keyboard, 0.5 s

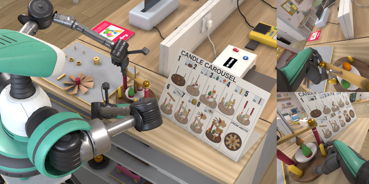R -35 1248 1262, 15 65 75, 98 -2 -18, 51, tips 23 3 125, 20 93 126, 6 44 73, -9 41 65, -21 39 58. L -68 1138 1375, 0 100 0, 5 0 -100, 10, tips 18 -29 106, 18 -64 107, 6 -43 69, -10 -40 61, -21 -39 55. Base. Camera 1277, 0 68 74, 100 1 0

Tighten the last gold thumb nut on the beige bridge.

R> x1 L> d1 w1 e55 x10 index 1 0 0 middle 0 0 -5 ring 0 -1 -3 little -1 -1 -3
